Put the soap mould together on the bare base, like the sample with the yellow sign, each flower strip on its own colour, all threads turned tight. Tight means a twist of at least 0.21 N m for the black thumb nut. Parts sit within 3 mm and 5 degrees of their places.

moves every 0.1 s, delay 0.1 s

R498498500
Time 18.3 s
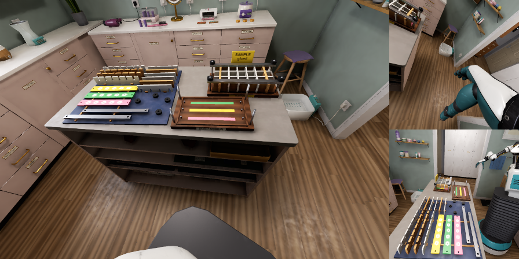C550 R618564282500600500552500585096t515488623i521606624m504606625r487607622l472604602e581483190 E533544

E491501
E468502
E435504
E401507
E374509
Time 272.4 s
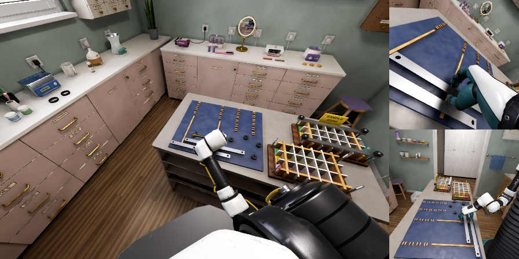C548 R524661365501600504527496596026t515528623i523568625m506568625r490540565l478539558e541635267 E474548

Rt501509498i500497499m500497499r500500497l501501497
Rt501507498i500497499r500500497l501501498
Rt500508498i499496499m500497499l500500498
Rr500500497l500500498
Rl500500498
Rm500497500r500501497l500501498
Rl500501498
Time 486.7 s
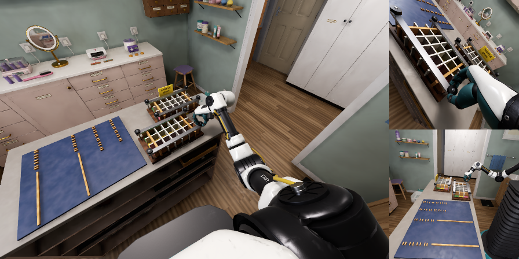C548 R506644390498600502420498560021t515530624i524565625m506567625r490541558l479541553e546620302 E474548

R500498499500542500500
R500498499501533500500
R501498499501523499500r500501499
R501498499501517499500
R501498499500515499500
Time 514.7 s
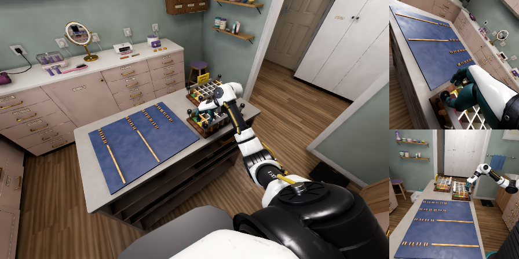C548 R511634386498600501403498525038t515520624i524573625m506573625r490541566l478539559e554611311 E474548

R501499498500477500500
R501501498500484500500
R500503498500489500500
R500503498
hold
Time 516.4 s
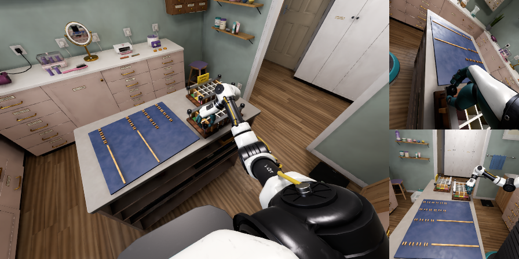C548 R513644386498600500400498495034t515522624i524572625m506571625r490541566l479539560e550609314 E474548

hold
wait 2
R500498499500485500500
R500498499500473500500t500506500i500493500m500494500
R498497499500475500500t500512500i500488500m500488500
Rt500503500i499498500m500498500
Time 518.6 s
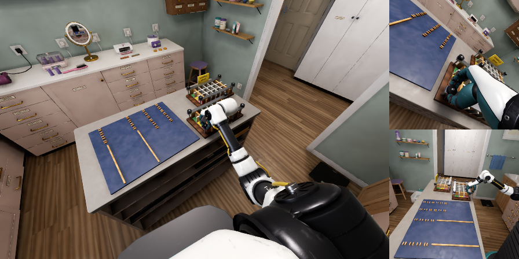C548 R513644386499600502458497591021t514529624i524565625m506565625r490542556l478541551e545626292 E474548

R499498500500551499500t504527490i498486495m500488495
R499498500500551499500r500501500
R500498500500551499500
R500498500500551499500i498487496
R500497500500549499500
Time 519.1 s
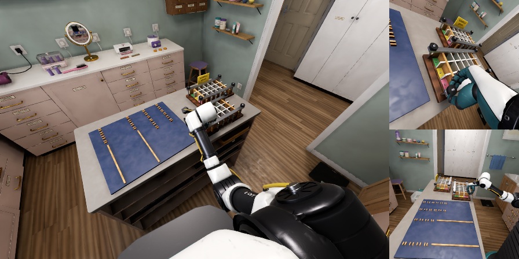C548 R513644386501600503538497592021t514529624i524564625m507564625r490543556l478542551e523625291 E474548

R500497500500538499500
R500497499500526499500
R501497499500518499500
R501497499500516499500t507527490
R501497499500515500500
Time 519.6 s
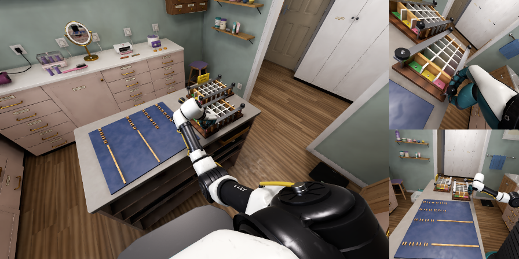C548 R513644386502600502578497562021t513529624i524564625m507564625r490543556l478542551e515620296 E474548

R501497499500515500500
R501497499500515500500
R500497500499515499500
R501497499499515500500
R501497499499514500500
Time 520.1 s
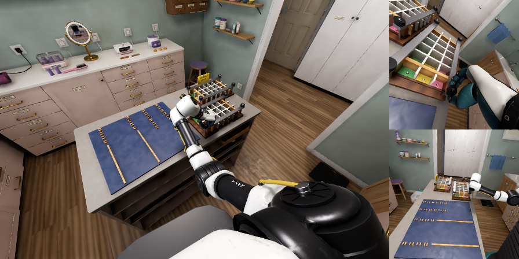C548 R513644386503600502591497542021t513529624i524564625m507564625r490543556l478542551e512616301 E474548

R501497499500510500500
Rt507527490
hold
hold
Rt504514496i499493498m499494498
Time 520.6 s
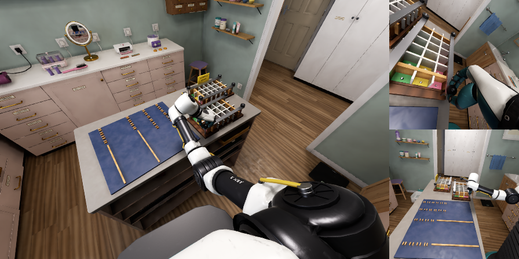C548 R513644386503600502595497532021t514529624i524564625m507564625r490543556l478542551e511615302 E474548

Rt499500500i500499500m500500501
Rt500498500i500502500m500502500
Rt500497500i500504500m500504500
Rt501496500i500507500m500507500r500499502l500499501
Rt501496500i500505500m500505500r500497503l501497503
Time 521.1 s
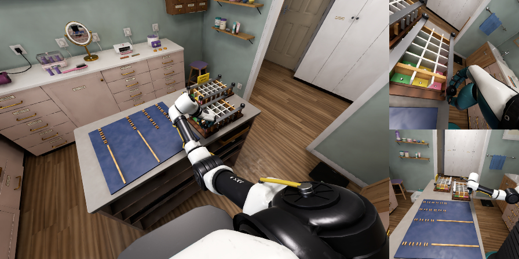C548 R513644386503600502595497531028t513524624i524567625m506567625r490543556l478542551e511614302 E474548

Rt501498500r500499505l501498505
Rr500499503l500499503
Rr500500502l500500502
Rr500500502l500501503
Rt501501500r500500502
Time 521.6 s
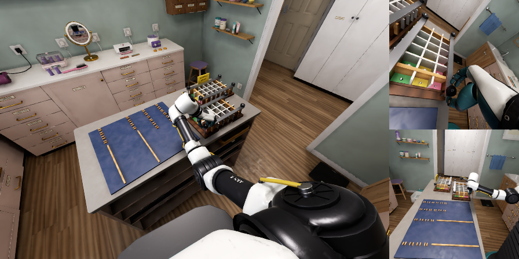C548 R513644386503600501595497531035t514522624i524571625m506571625r490541561l478539556e511614303 E474548

Rr500500502
Rr500500502l500500501
Rr500500502
Rr500500502
Rl501499501
Rr500499501
R499498499500497500500
R498499499500483500500
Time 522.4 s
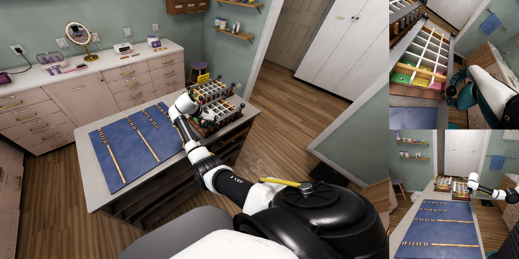C548 R513644386503600501595497532034t515522624i524571625m506571625r490540566l479539559e511615302 E474548

R497499499500466500500
R498499498500455500500
R500497498500452499500
R501498498500452499500
R500498499500452500500
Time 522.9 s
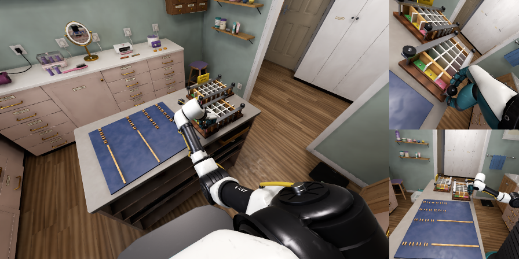C548 R512644386502600502555497584034t515522624i524571625m506571625r490540566l479539559e520624292 E474548

R500498499500452500500
R499498499500452500500
R499498499500452500500
R499498499500455501500t500506500i500494500m500494500
R500498499500470501500t500503500i500498500m500499500
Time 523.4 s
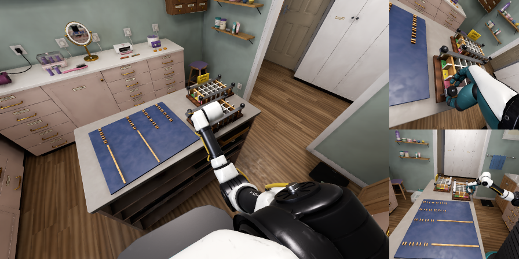C548 R512644387501600503480497598031t515524624i524570625m506570625r490540566l479539559e539627291 E474548

R500498498500486501500t501511498i499495499m500495499r500501499l500500499
Rt501520494i498492498m500492497r500500497l500500497
R499498499500500500500t502527490i498488496m499488495l501500497
Ri499490497r500500497
R499498501500501500500t501525491i499489497m499488496r500500497l501501497
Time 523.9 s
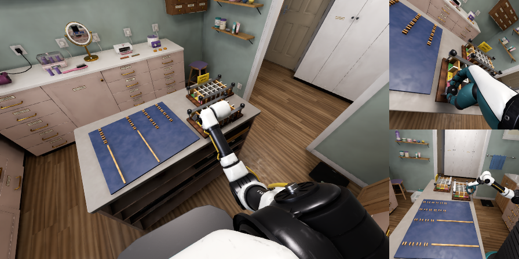C548 R512644386500600503468497595021t517530623i523564624m506566624r490540563l479539557e543626292 E474548

R500498501500506500500m500488496
R500498501500511500500r500500497l500500498
R500498500500515500500r500500497l500500498
R500498500500515500500
R500498500500516500500
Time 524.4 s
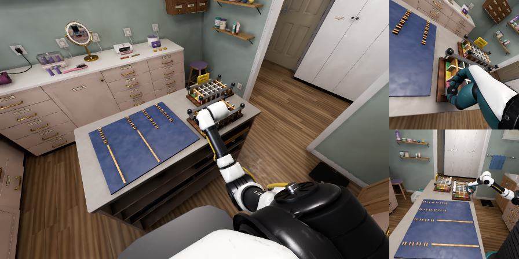C548 R512644386500600503483497599020t514529624i523563624m506566625r491540558l479540553e539627291 E474548

R500498500500516500500t504525491r499501498l500501499
R500498500500516499500
R500498500500515499500
R501498500500516499500t506525491r500502499l500501499
R501498500500515500500
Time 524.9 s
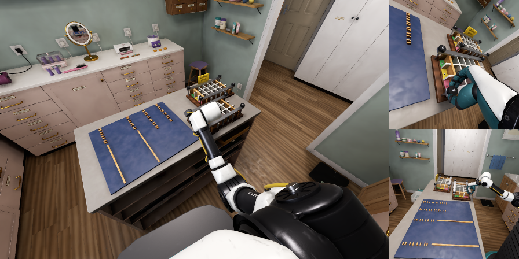C548 R512644386501600503508497600020t514529624i523563624m506566625r490541557l478541552e531627290 E474548

R501498500500510500500
R500498499500505500500
hold
hold
R501498499500506499500
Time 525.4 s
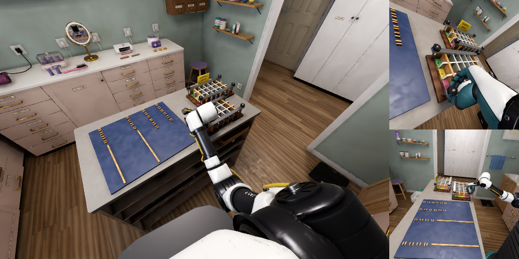C548 R512644386501600503516497599020t514529624i523563624m506566625r490542556l478542551e529627290 E474548

R501498499500511500500
R500498499500515500500
R500498499500515500500
R500498499500515499500
R501498499500515500500t506526491m499488495
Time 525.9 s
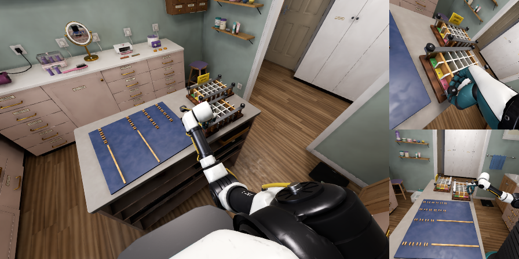C548 R512644386501600503536497593020t514529624i523563624m506566625r490542556l478542551e524626291 E474548

R501498499500516500500
R501498499501515500500
hold
hold
R500498499500501500500
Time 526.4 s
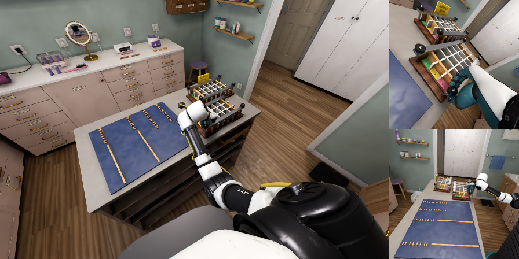C548 R512644387502600503552497586020t515529624i523563624m506565625r490542556l478542551e521625292 E474548

hold
hold
R501498498500506500500
R501498498500511500500
R500498499500515499500
R500498499500515499500
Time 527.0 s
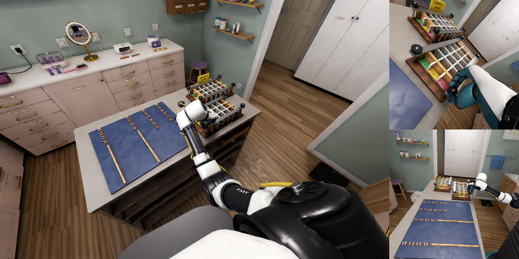C548 R512644386502600503561497579020t515530624i523563624m506566625r490542556l478542551e518623293 E474548

R500498498500515500500
R501498498500515500500
R501498498500516500500
R501498498500515500500
R501498498500510500500t506525491
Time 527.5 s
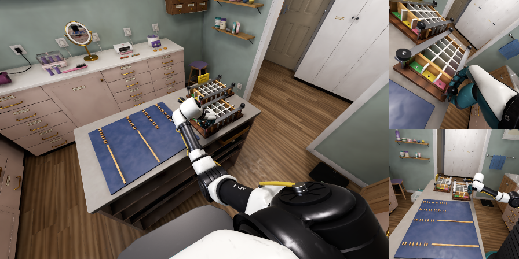C548 R512644386502600502578497563020t515530624i524563624m506566625r490542556l478542551e515620296 E474548

hold
hold
hold
R500498498500506500500
R500498498500511500500
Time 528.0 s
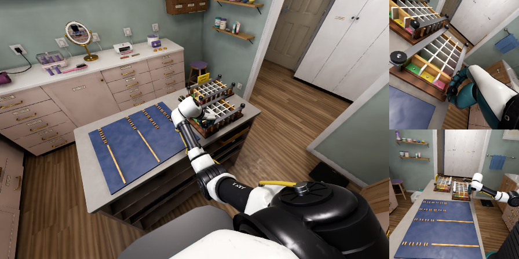C548 R512644386502600502581497558020t516530624i524563624m506566625r490542556l478542551e514619297 E474548

R500498498500515500500
R500498497500515500500
R500498497500515500500
R500498497500515500500
R500498497500516500500
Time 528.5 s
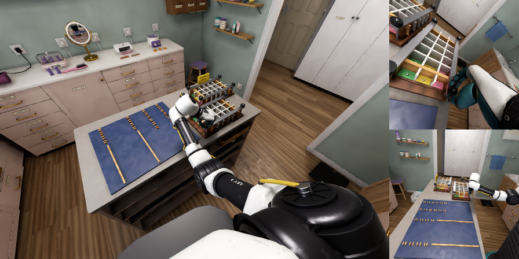C548 R512644386503600502592497538020t515530624i524563624m506566625r490542556l478542551e511616301 E474548

R500498497500515500500
R500498497499510500500t507524491m500486494
R500498497499505500500
hold
hold
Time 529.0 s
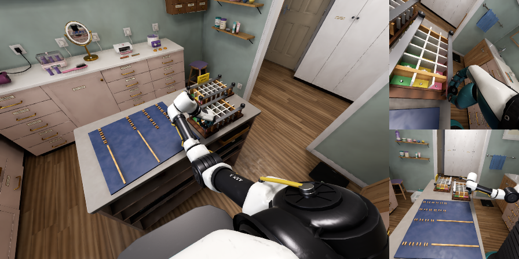C548 R512644386503600501597497525020t515530624i524563624m507567625r490542556l478542551e510613304 E474548

Rt506519494i498493498m499489496
Rt502506499i499498500m499496499
Rt500499500i500501500m500501500
Rt500497500i500503500m500503500
Rt500496500i500505500m500505500
Rt500494500i500506500m500505500r500500503l500500503
Ri500506500m500502500r500499504l500499503
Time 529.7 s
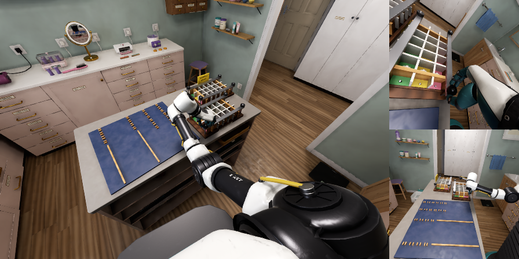C548 R512644386503600501597497525030t515525624i524569625m507572625r490542557l478541552e510613304 E474548

Rt500497500i500502500r500500505l501498506
Rr500499504
Rm499499500r500500503l500500503
Rr500500502l500500502
Rr500500502
R500498498
